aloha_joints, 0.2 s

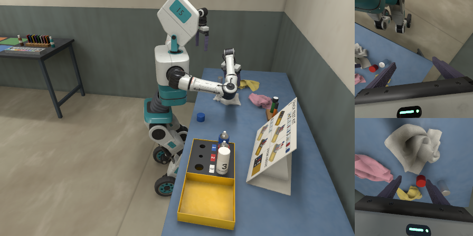R joints 80 22 -62 105 -107 100 35, 480 -19 106, 27 22 -94, -65 76 -1, 85. L joints 158 67 -120 111 -54 114 -117, 314 344 258, 0 0 -100, -31 95 0, 128. Torso joints 279. Base. Camera -90 -1537 888, 9 82 -57, 99 -12 -1
[2.765, 1.176, -2.088, 1.934, -0.950, 1.981, -2.051, 1.00, 1.390, 0.375, -1.083, 1.826, -1.875, 1.742, 0.617, 0.66, 0.279, 0.000, 0.000, 0.000]

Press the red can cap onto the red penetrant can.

[2.765, 1.177, -2.088, 1.934, -0.950, 1.981, -2.051, 1.00, 1.404, 0.298, -1.106, 1.735, -1.872, 1.724, 0.554, 0.66, 0.279, 0.000, 0.000, 0.000]
